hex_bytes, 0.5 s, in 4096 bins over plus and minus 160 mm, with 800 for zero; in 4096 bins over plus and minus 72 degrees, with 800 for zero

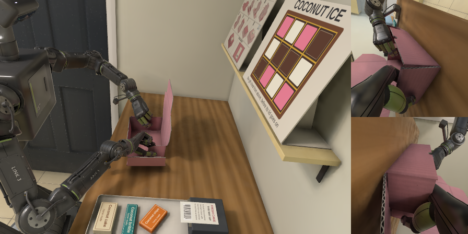R -29 657 807, 86 48 18, -15 -10 98, 19, tips 15 26 125, 24 60 123, 8 60 123, -10 43 57, -22 41 52. L -68 666 1021, 63 77 7, -10 -1 99, 5, tips 13 -35 123, 23 -56 123, 6 -55 124, -10 -44 56, -22 -42 52. Base. Camera 706, 5 51 86, 100 -10 0

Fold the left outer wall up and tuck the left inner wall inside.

6157B968F8269EC8277828017F680880285680A7F18598118027DC8588067F284280180B7FF800800800FEB7FF7EE7F57FB8267F78028227FA8008008007FC8017F2800800800
